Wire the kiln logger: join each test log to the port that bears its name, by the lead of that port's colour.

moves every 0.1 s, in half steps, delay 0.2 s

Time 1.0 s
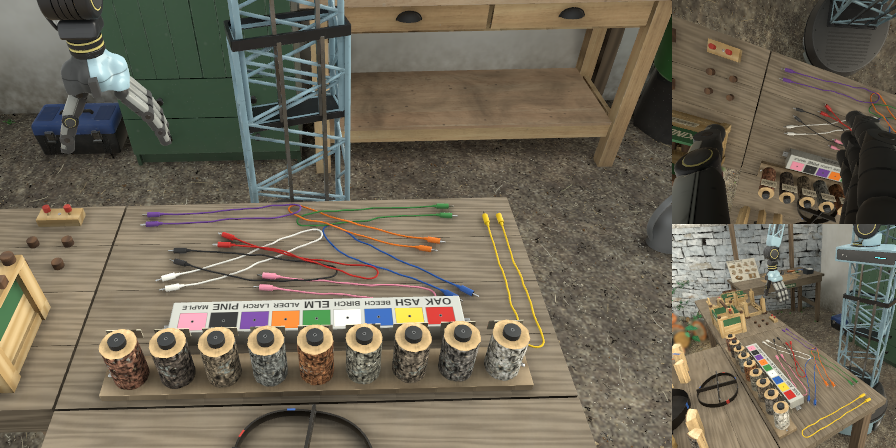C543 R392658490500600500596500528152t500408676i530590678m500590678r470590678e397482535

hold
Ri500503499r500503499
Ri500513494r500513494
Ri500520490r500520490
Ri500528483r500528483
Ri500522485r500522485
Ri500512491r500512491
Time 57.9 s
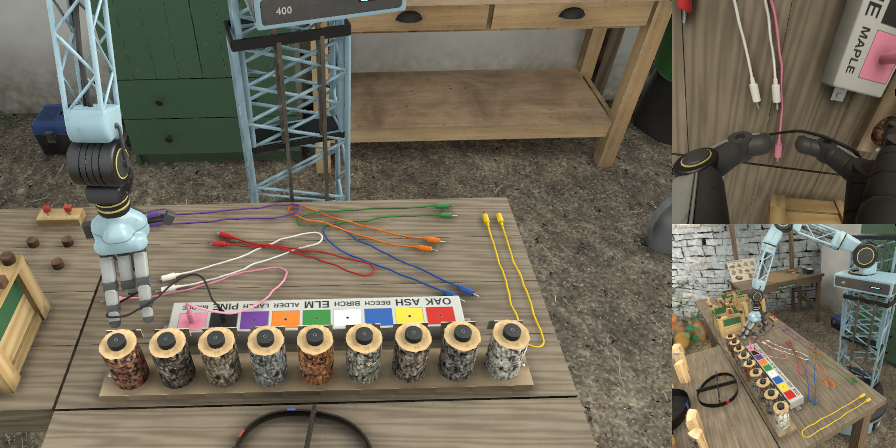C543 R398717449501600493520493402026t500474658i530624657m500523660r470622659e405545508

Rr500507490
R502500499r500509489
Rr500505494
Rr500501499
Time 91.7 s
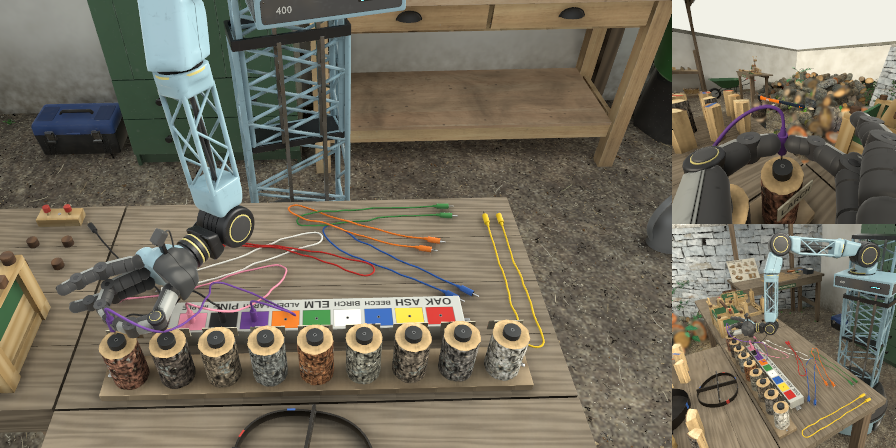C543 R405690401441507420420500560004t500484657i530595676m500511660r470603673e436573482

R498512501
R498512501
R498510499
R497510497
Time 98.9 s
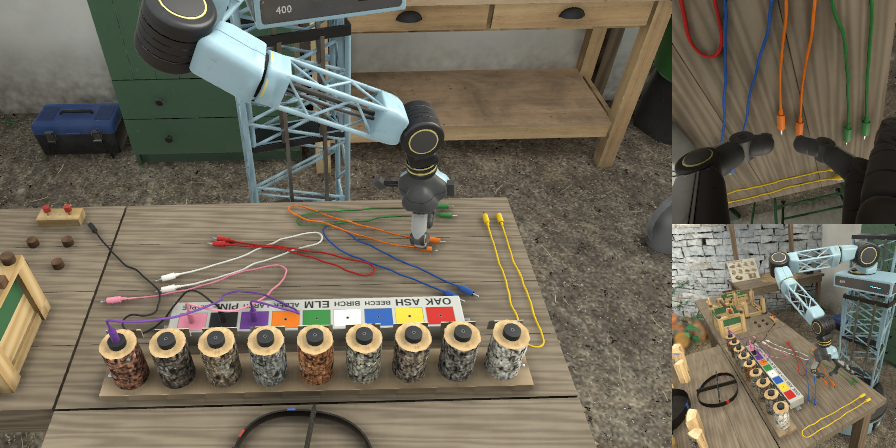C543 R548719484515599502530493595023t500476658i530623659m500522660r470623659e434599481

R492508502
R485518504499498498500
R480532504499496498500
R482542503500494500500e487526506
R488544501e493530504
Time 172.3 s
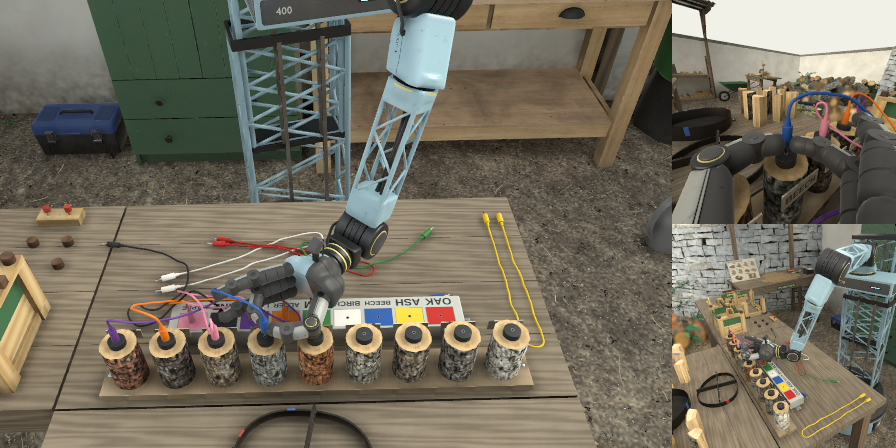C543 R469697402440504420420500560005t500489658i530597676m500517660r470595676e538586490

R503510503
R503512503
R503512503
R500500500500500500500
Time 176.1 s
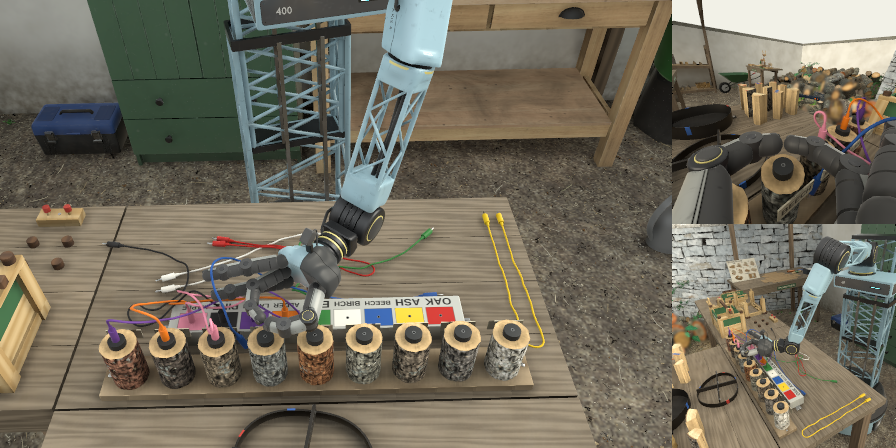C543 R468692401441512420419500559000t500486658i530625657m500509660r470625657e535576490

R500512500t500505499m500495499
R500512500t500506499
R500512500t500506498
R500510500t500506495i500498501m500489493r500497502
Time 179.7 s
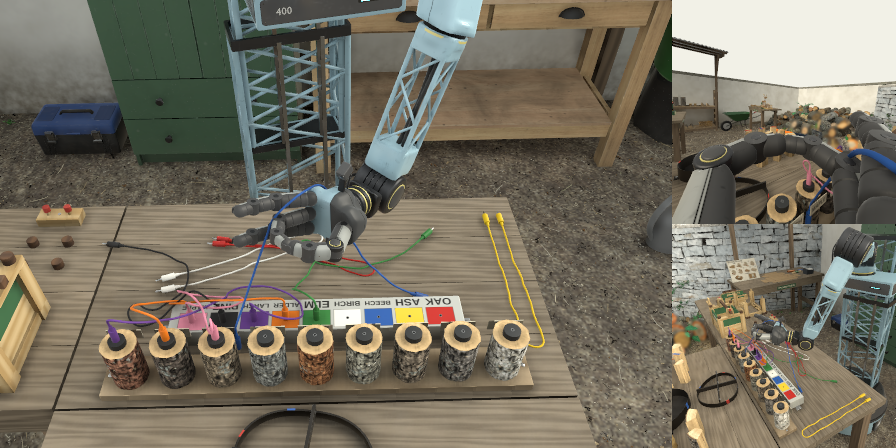C543 R481661418443479421419500558000t500491657i530595676m500507660r470594676e552568503

R561496580
R560502576
R557508575
R560510576
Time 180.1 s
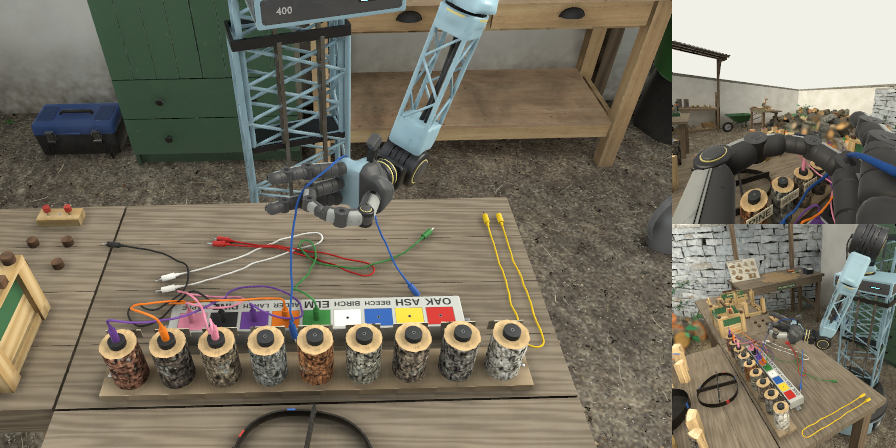C543 R494658435443479421419500558000t500491657i530595676m500507660r470594676e560563512

R560514576
R559516574
R559518574
R559518574
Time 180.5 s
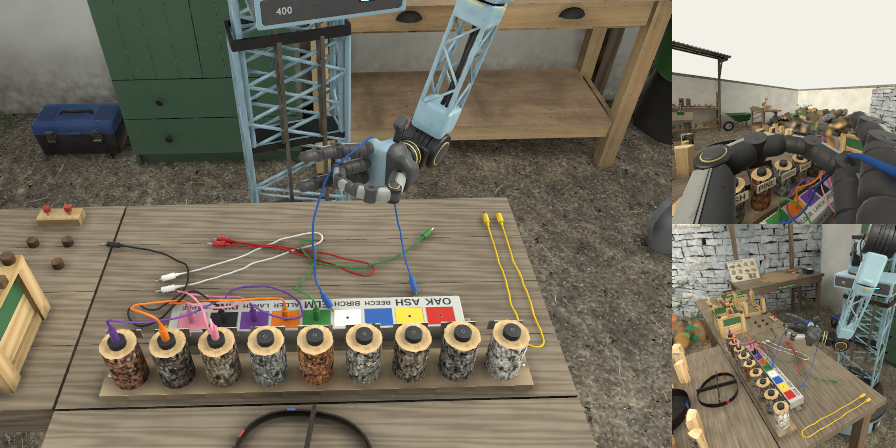C543 R507660451443479421419500559000t500491657i530595676m500507660r470594676e568562521

R559520574505500496500
R559522573510500493500
R558522571514500490500
R557522569516502489500
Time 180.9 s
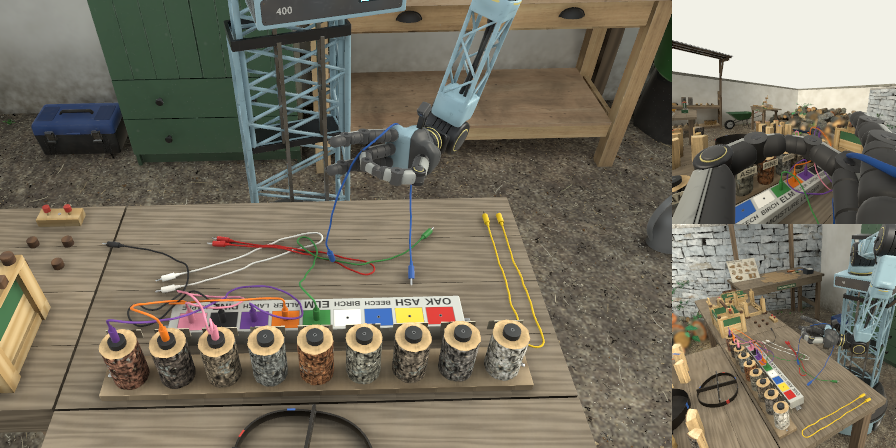C543 R518663466443479421419500559000t500491657i530595676m500507660r470594676e575563529

R551520562516502489500
R542518552512500490500
R532512537508500493500
R519508524505500496500
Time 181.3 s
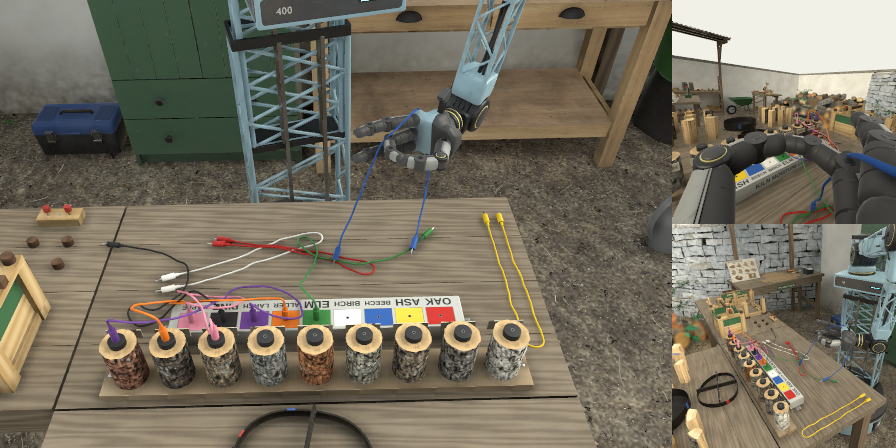C543 R532669482441493419419500559000t500491657i530595676m500507660r470594676e578558537

R512506511503500497500
R503502503
R500500500
hold
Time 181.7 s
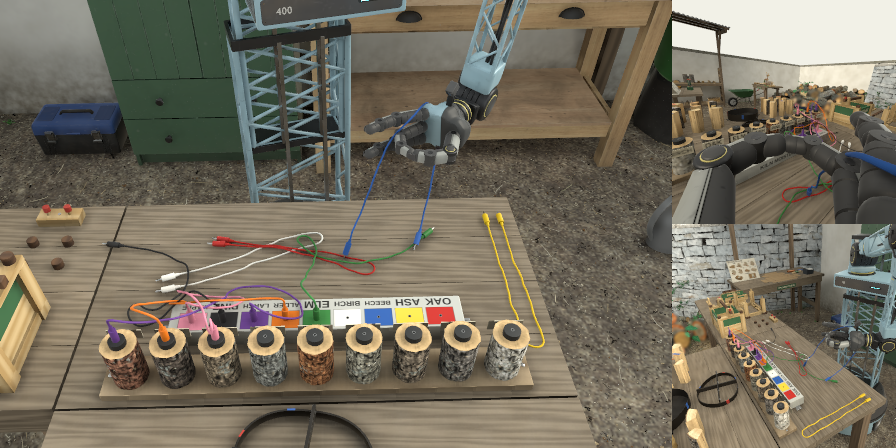C543 R537671488441499419419500559000t500491657i530595676m500507660r470594676e579556539

hold
hold
hold
hold
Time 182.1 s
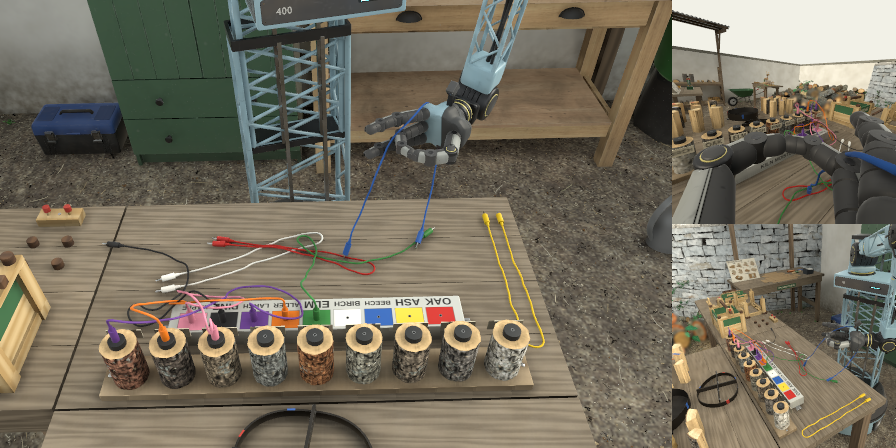C543 R537671488441499419419500559000t500491657i530595676m500507660r470594676e579556539

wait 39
R499492504502500499500
R499484511503500497500
R498472521505500496500
R497460532507500496500
R494458545507502496500
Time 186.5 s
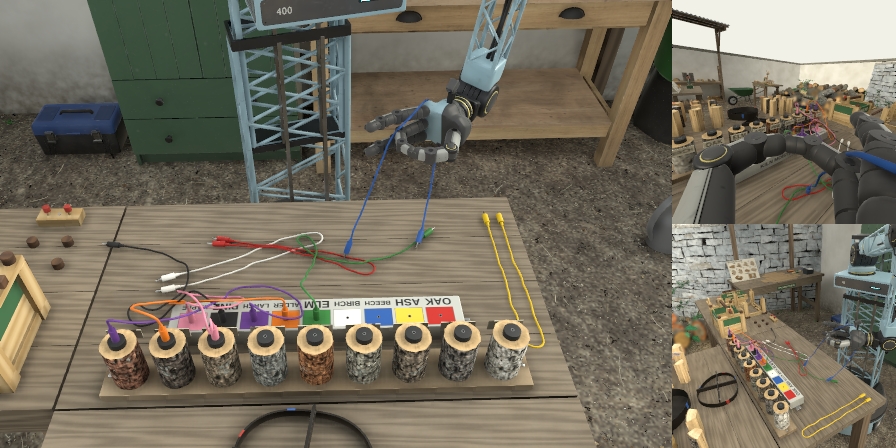C543 R537669489441500419419500559000t500491657i530595676m500507660r470594676e578553540

R494462558507502494500
R496476566507500494500
R497488570507500496500
R498498565507502496500
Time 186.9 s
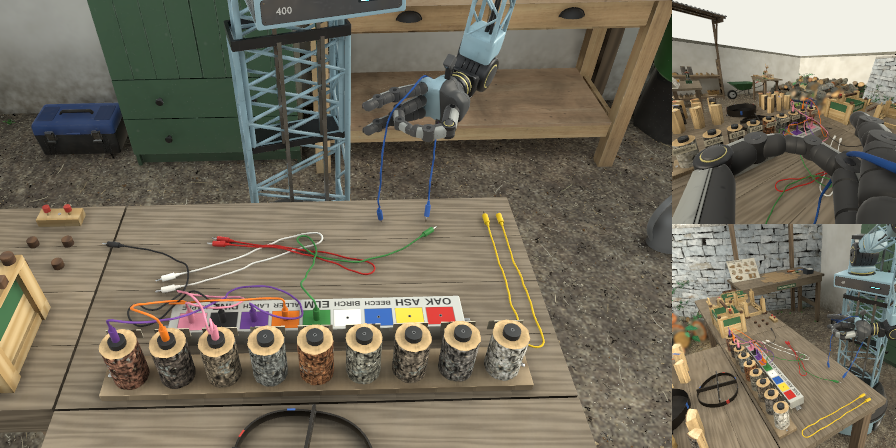C543 R536662497441506419419500559000t500491657i530595676m500507660r470594676e575541544

R497504555505502496500
R497504538503502497500
R499504525
R499502511502502499500
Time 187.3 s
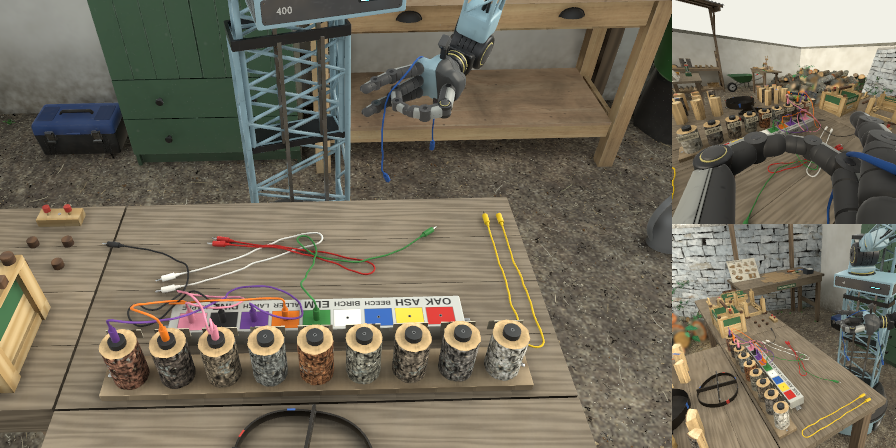C543 R535660513442512419419500558000t500491657i530595676m500507660r470594676e576537550

hold
hold
R500500500
hold
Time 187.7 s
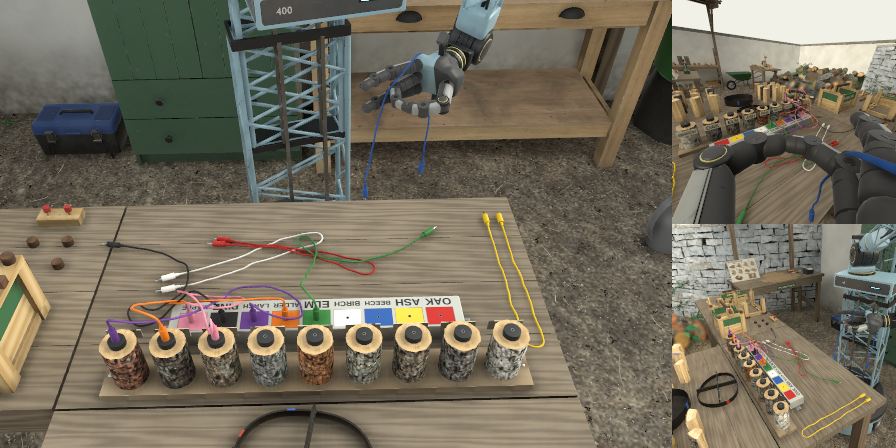C543 R535661516442514420419500559000t500491657i530595676m500507660r470594676e577537551

hold
hold
hold
hold
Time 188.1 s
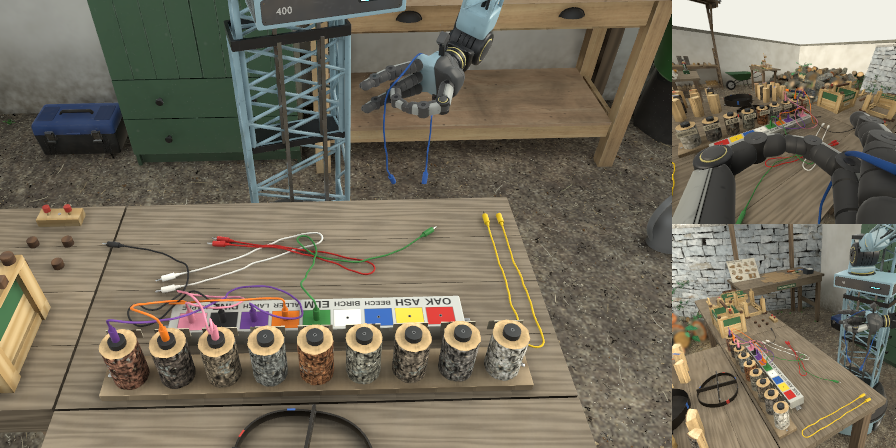C543 R535661516441514420419500559000t500491657i530595676m500507660r470594676e577537551

hold
hold
hold
hold
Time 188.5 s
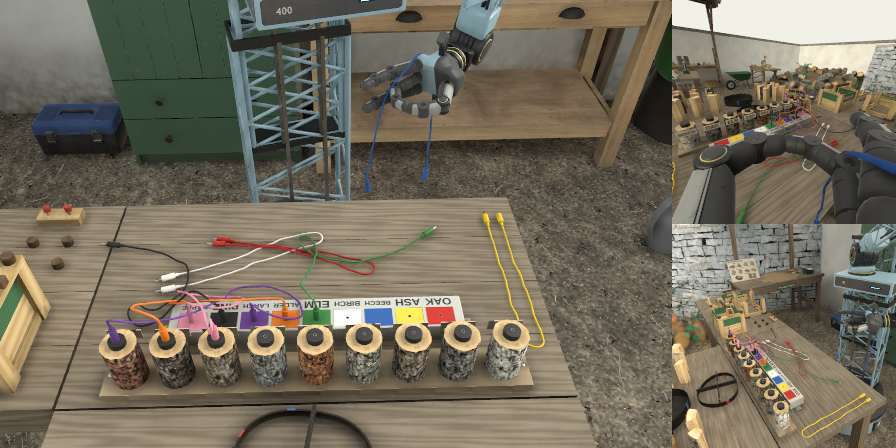C543 R535661516441514420419500559000t500491657i530595676m500507660r470594676e577537551

hold
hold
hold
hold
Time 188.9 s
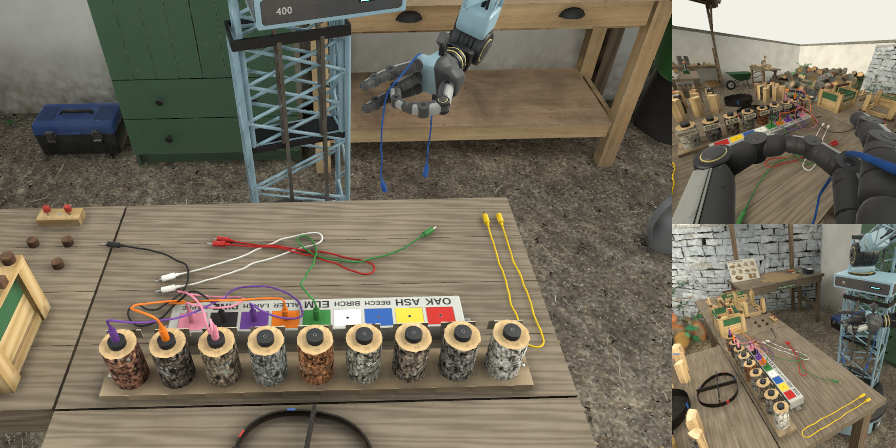C543 R535661516441514420419500559000t500491657i530595676m500507660r470594676e577537551

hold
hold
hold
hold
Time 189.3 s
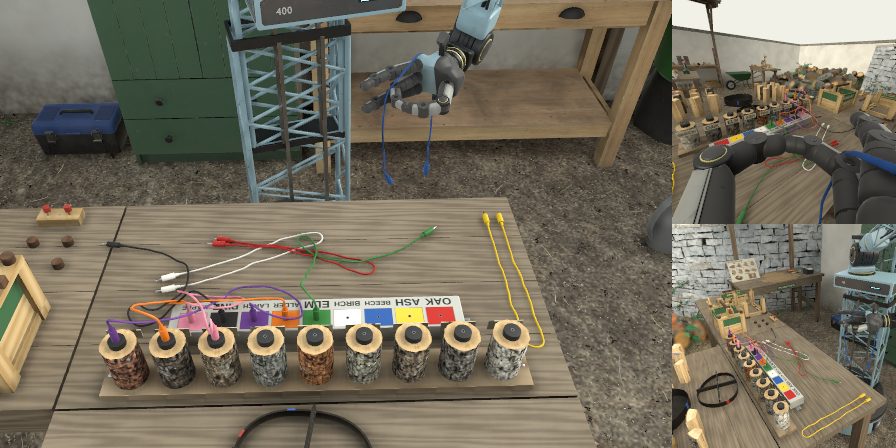C543 R535661516441514420419500559000t500491657i530595676m500507660r470594676e577537551

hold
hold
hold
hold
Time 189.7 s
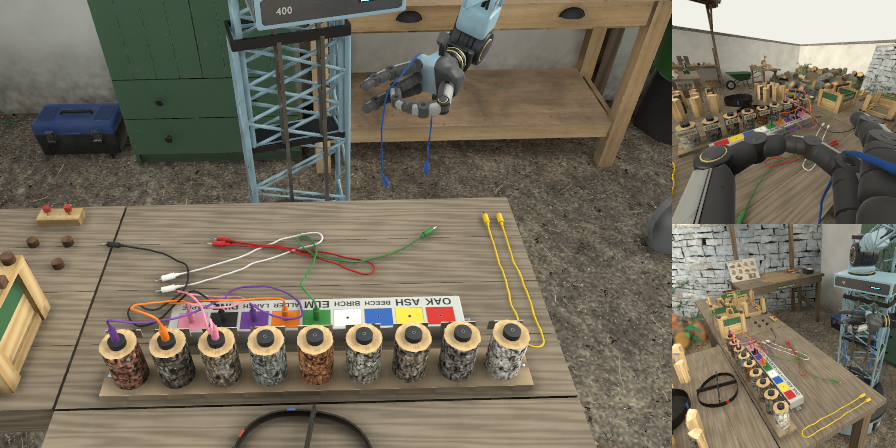C543 R535661516441514420419500559000t500491657i530595676m500507660r470594676e577537551

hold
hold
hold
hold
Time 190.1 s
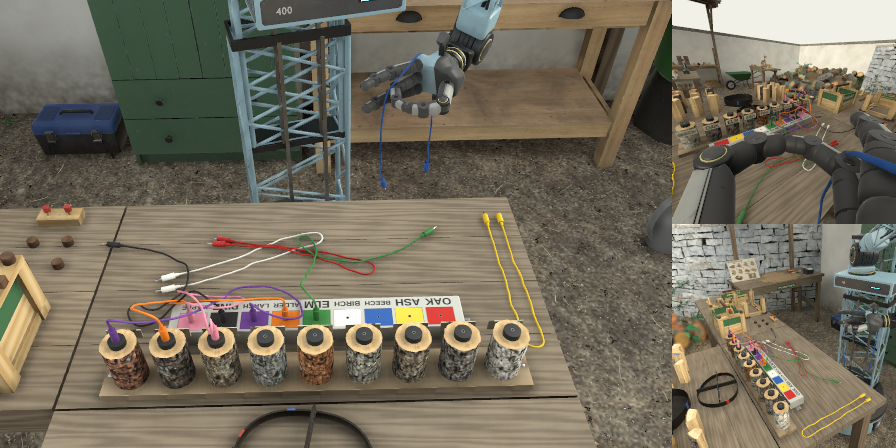C543 R535661516441514420419500559000t500491657i530595676m500507660r470594676e577537551

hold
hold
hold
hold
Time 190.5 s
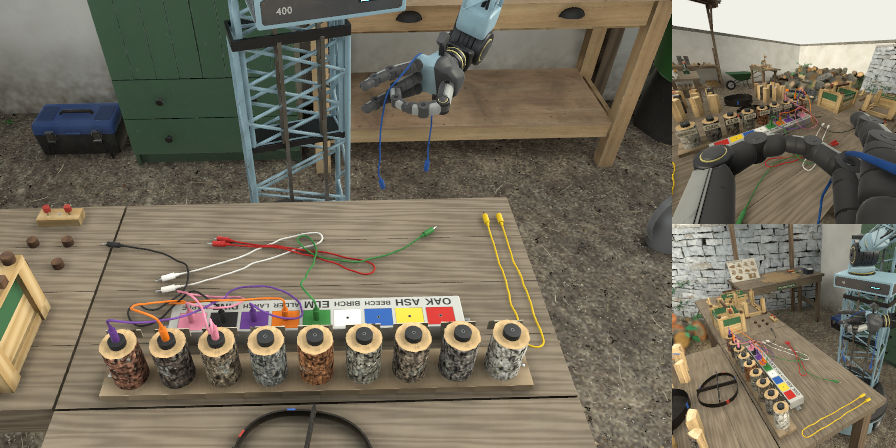C543 R535661516441514420419500559000t500491657i530595676m500507660r470594676e577537551

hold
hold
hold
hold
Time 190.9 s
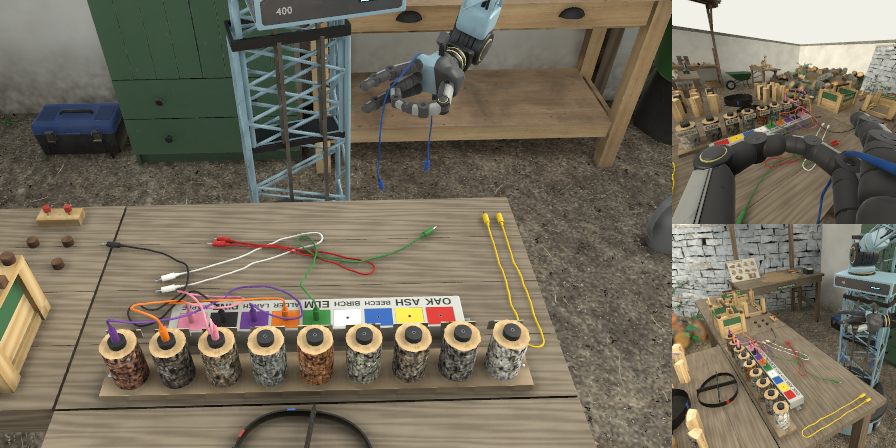C543 R535661516441514420419500559000t500491657i530595676m500507660r470594676e577537551

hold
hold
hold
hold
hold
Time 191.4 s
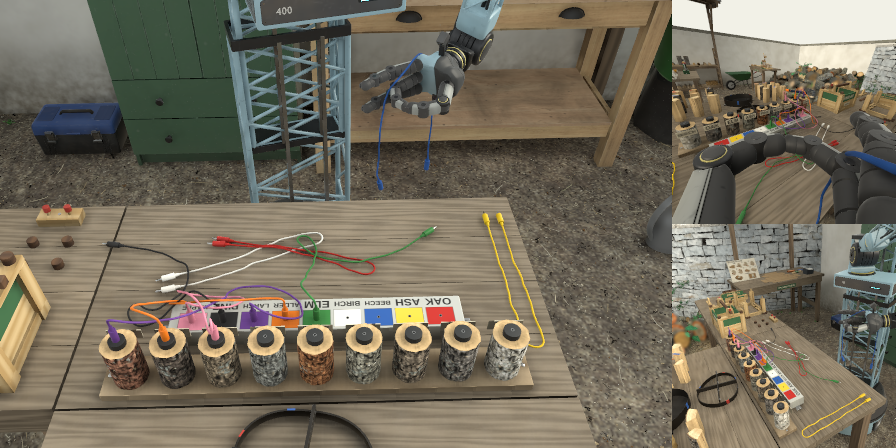C543 R535661516441514420419500559000t500491657i530595676m500507660r470594676e577537551

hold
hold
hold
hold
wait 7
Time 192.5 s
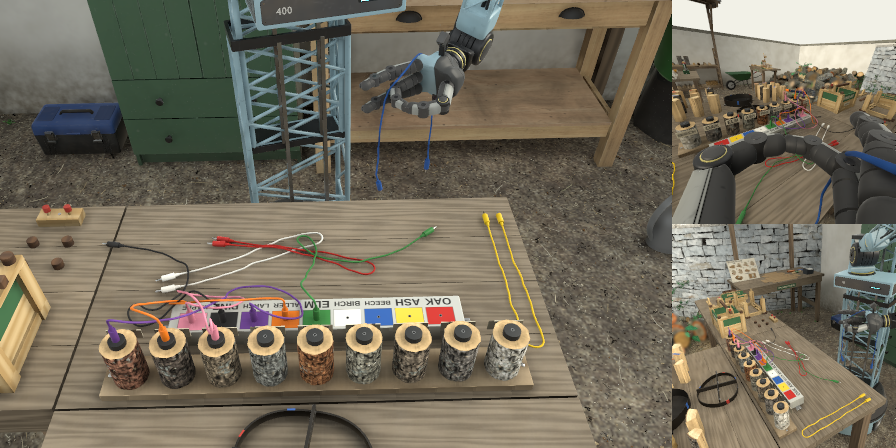C543 R535661516441514420419500559000t500491657i530595676m500507660r470594676e577537551

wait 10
R494496495500502500500
R490492488500506500500
R483484476500512500500
R473476466500518500500
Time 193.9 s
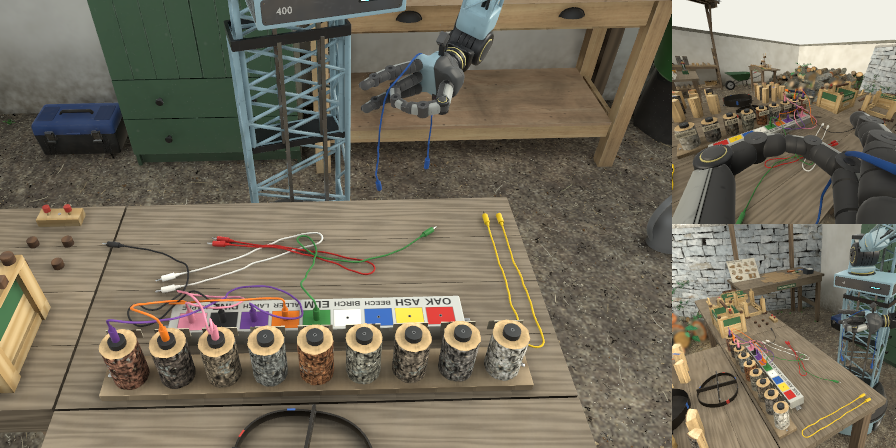C543 R535660515441514421420500560000t500491657i530595676m500507660r470594676e576537551

R459474454500526500500
R451476446502530499500
R443482440500532500500
R438490439500534500500
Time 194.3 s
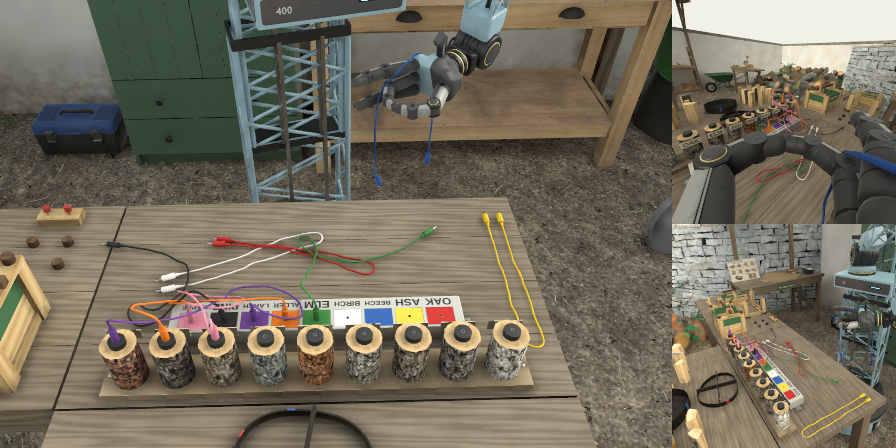C543 R528656507429514431430500572000t500491657i530595676m500507660r470594676e570532544

R437500441500534500500
R435508442499534498500
R435522448499534498500
R441538455500534500500
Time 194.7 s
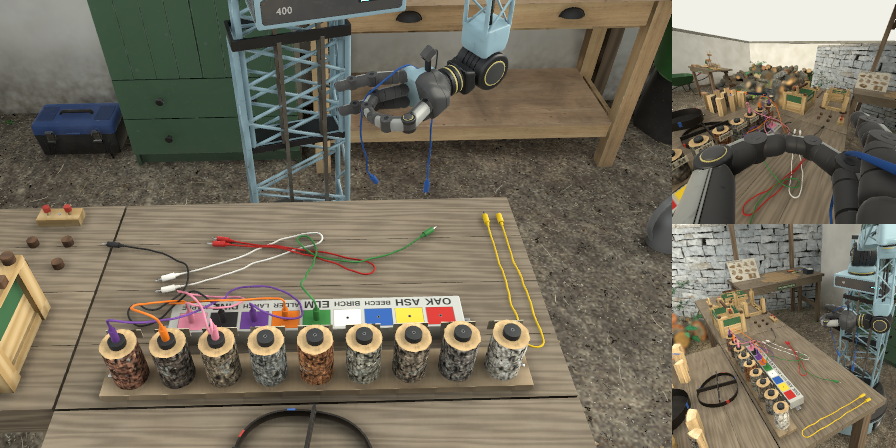C543 R514654495414514451451500587000t500491657i530595676m500507660r470594676e560530532

R457558467500526500500
R472574477499516498500
R492574481498502486500
R508566477496490472500
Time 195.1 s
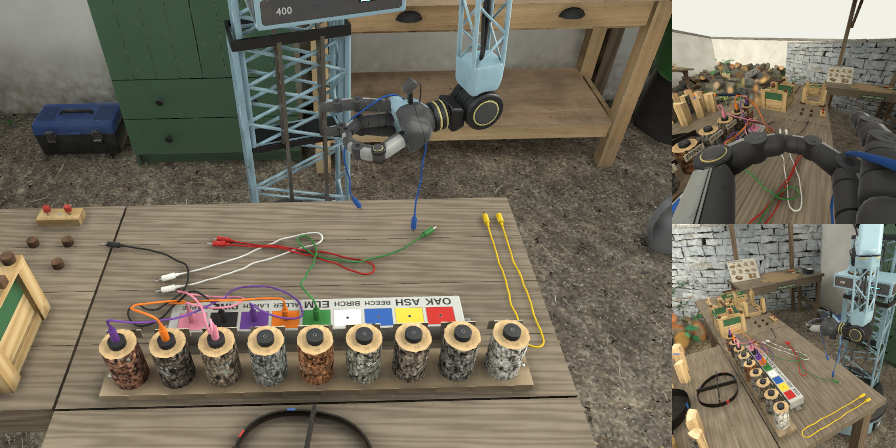C543 R503664486405514471471500596000t500491657i530595676m500507660r470594676e554538518

R517556474495486462500
R523552472494484458500
R526548469493482456500
R528544469493482454500t500519486m500467474
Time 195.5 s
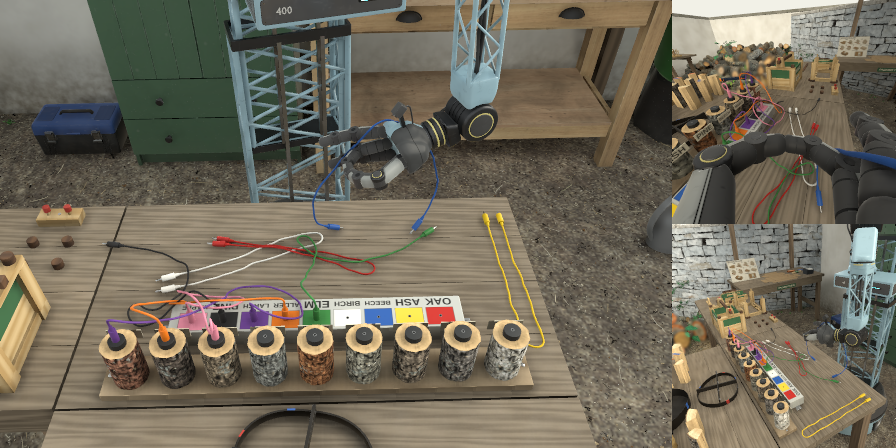C543 R505679481411531466467510594000t500491657i530595676m500507660r470594676e552543514

R528540469493482454500t500512490i500508496m500477482r500508496e465462494
R527536465493482454500t500497497i500517491m500497494r500517491e465464494
R527532465493480454500t500487500i500527482m500513499r500523487e465466494
R528526467492480452500t500486501i500523484m500515500r500517489e460468491
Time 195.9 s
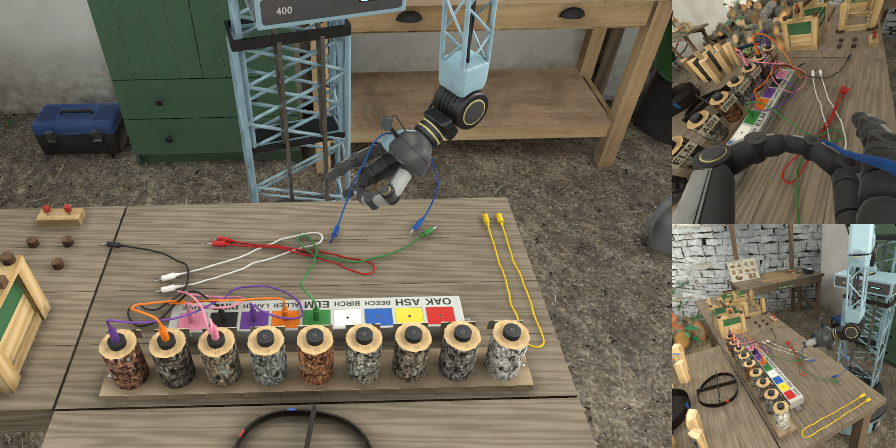C543 R511688475428552454462525589000t500491657i530596676m500507660r470596675e547537513

R526522467495482454500t500489502i500514489m500513502r500514489
R524518468496484457500r500505495
R522514469495484460500r500504496
R518512470493482460500i500503497r500503497
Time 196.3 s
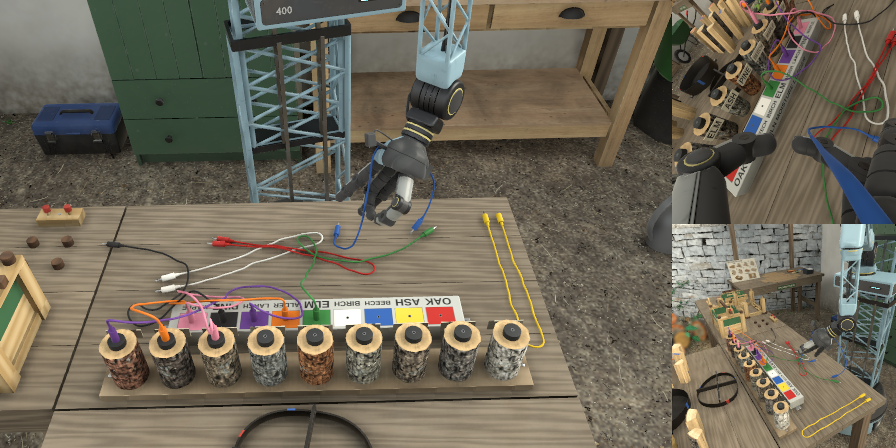C543 R518695466458570443463544581019t500478658i530624658m500520660r470618663e540531511

R516508470492482459500
R516506470494484458500
R516502470494484458500
R514498471493484460500
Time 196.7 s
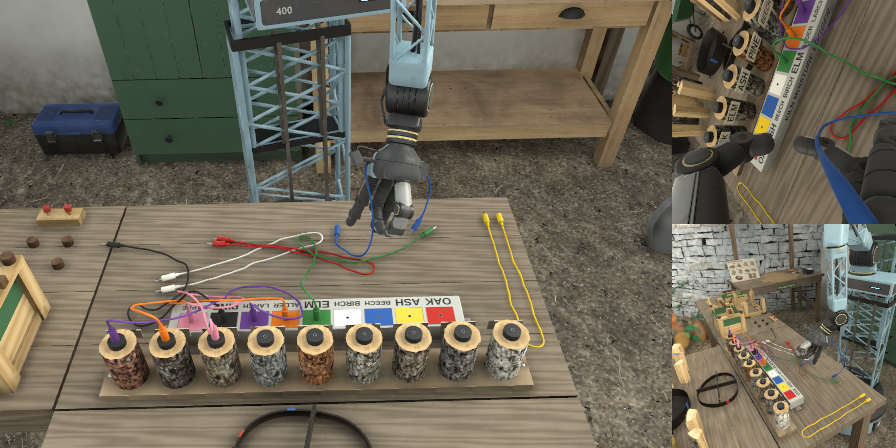C543 R523698461482575436468557576022t500476658i530622660m500521660r470616664e525530503

R511498474493484462500
R506498479494486471500
R504496486494490481500e424518474
R502498493e452512485
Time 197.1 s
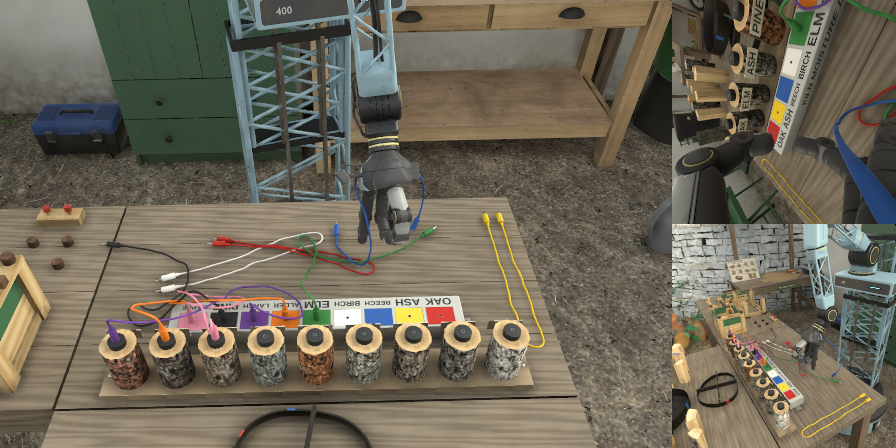C543 R527698455510574433478567571022t500476658i530622659m500521660r470616665e502533493

R501498496499498496500e477504494
hold
hold
hold
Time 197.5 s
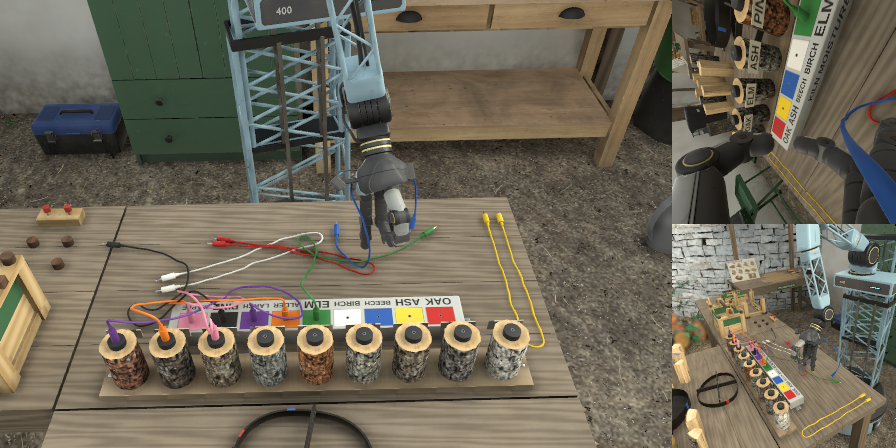C543 R528697453519571432481570568022t500476658i530622659m500521660r470616665e492535489

hold
hold
hold
hold
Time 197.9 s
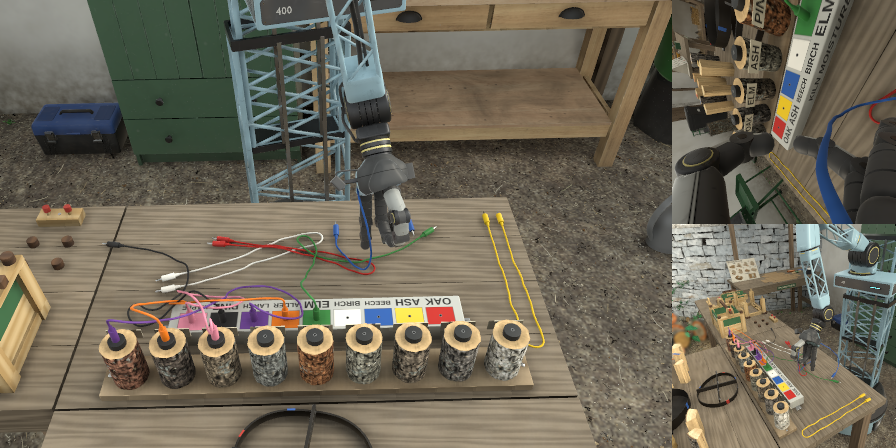C543 R528697453519571432481571568022t500476658i530622659m500521660r470616665e491535489

hold
hold
hold
hold
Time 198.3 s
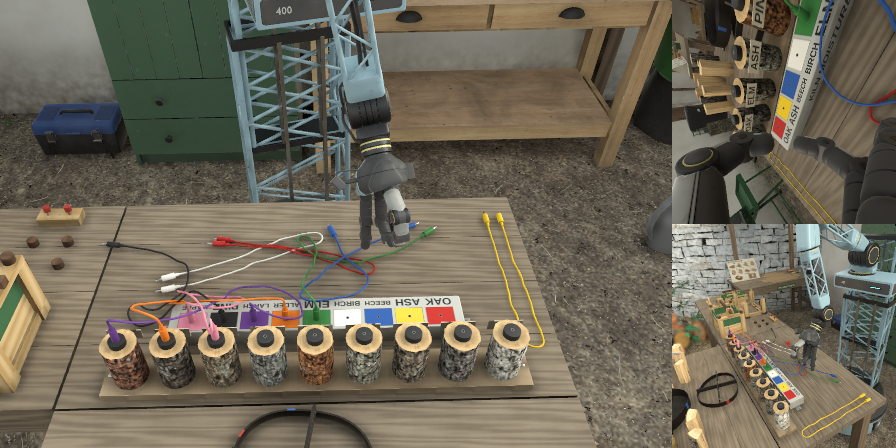C543 R528697453519571432481571568022t500476658i530622659m500521660r470616665e491535489

hold
R502496493493500498500e490512493
R503492482484500496500e474530483
R505486467471500492500e451558468
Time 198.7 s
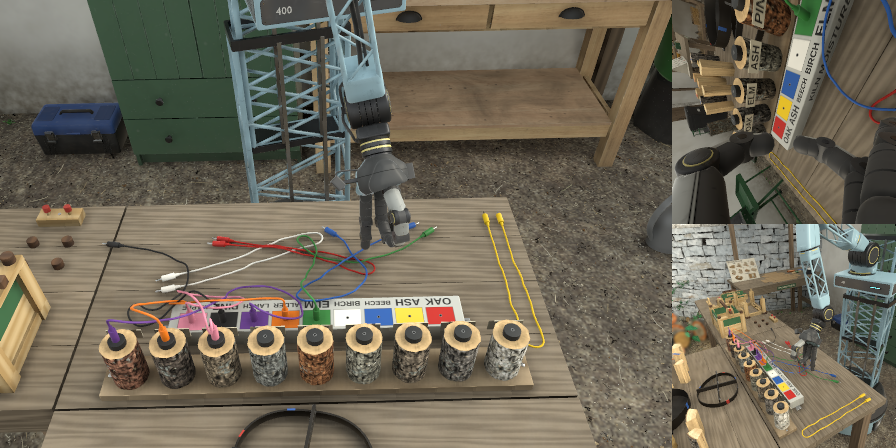C543 R528697453519570432481571568022t500476658i530622659m500521660r470616665e491535489

R509478458457500488500e429586456
R510470455450498485500e418608455
R509464458446498485500e445610462
R506460463441500484500
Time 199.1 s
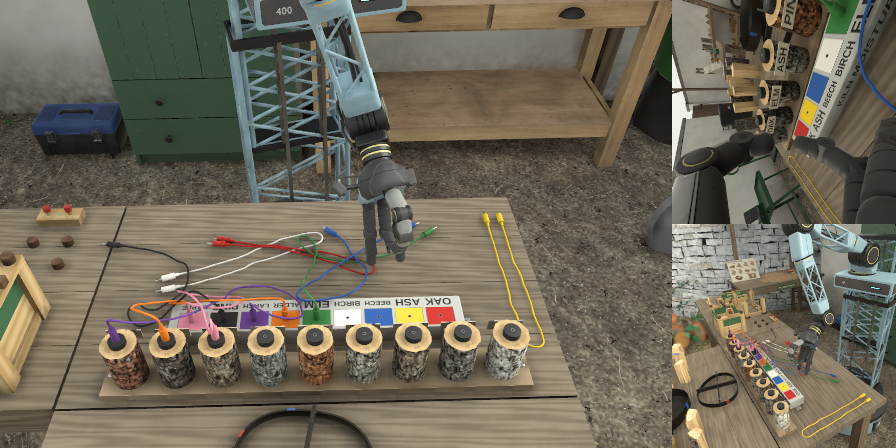C543 R530693445523551417486586549022t500476658i530622659m500522660r470616665e482546484

R508460471441500482500e488606472
R506460477443498483500e467616478
R499462484446498485500e446618485
R497472490457500488500e450598492
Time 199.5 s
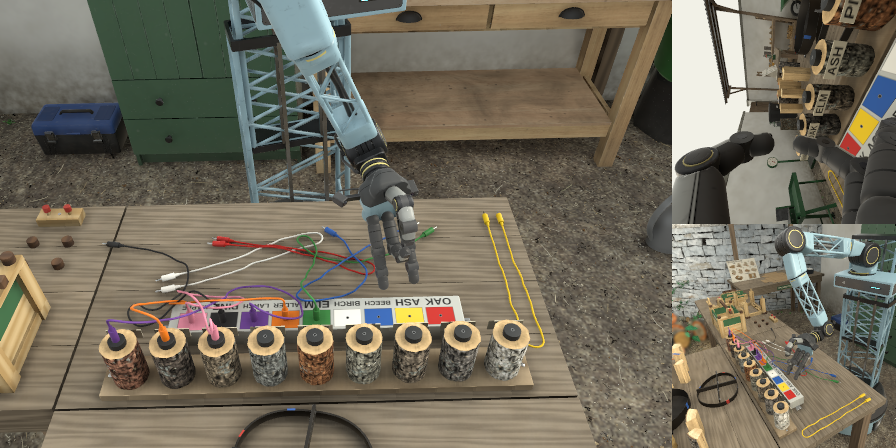C543 R532683437527511404497599511022t500476658i530623659m500522660r470616665e475567477

R499482496471500492500e458572498
R501490502484498494500e473540500
R499498502
hold
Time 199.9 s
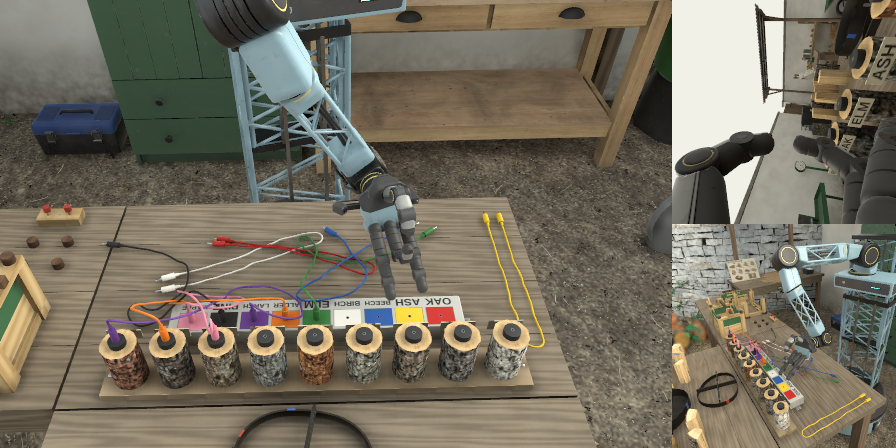C543 R531677435526485405504599486022t500476658i530623659m500522660r470616665e464586475

hold
R496500516e478514502
R488502537501500502500e455528503
R476504567502502506500e448534507
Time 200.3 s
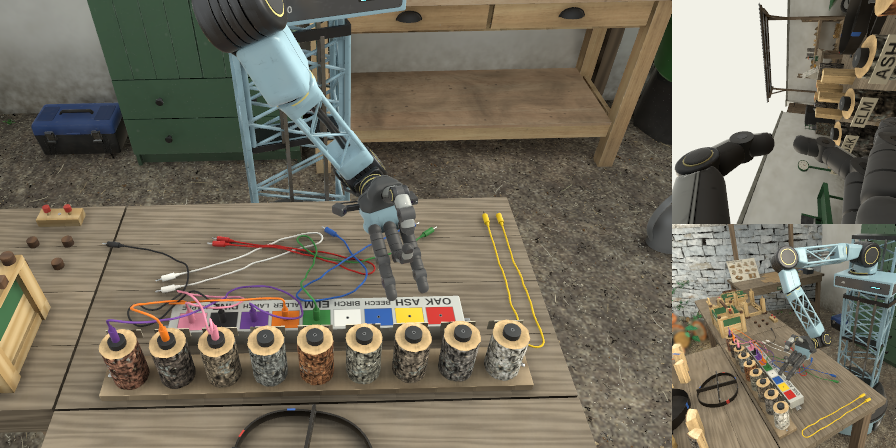C543 R531677435527482405505598483022t500476658i530623659m500522660r470616665e463588475

R470504590506502513500e470516503
R468506591514506535500
R470508575524508560500
R474506560529506571500e534406501
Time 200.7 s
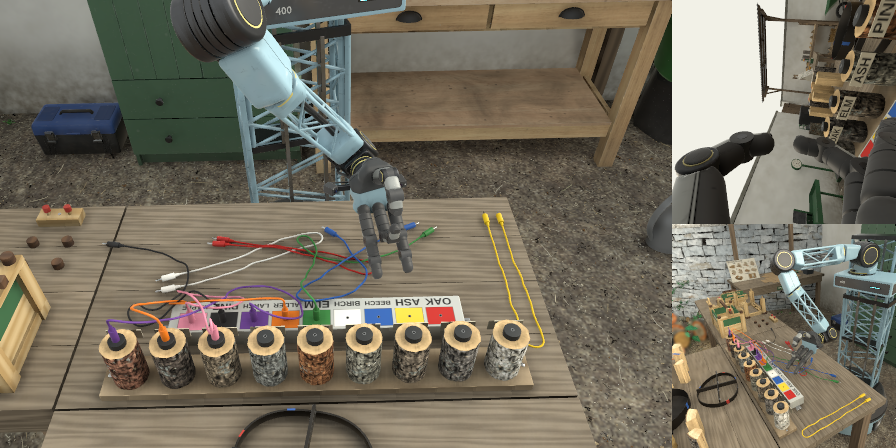C543 R526678451526489404497599487022t500476658i530623659m500522660r470616665e454593476

R475506549532500574500
R475508545533494576500
R473508543534490573500
R474508541537486569500
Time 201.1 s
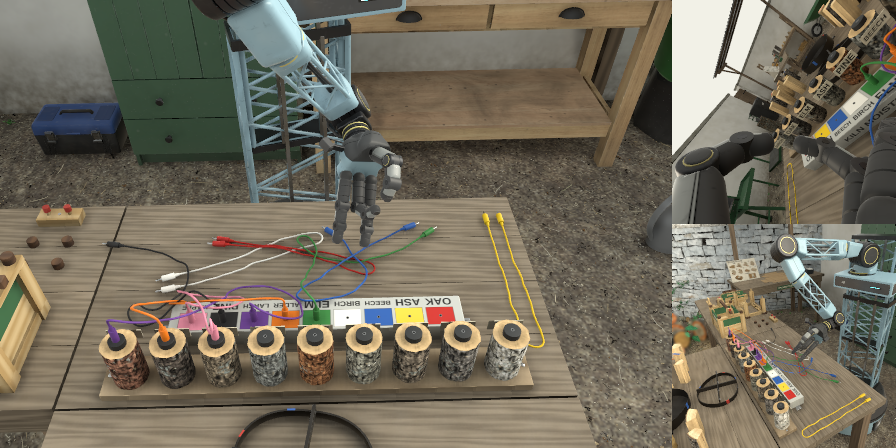C543 R520681463522522405447585507022t500476658i530623659m500522660r470616665e460575476

R475508536537482564500
R477508536537478562500
R477510534538476558500
R476510532539472555500
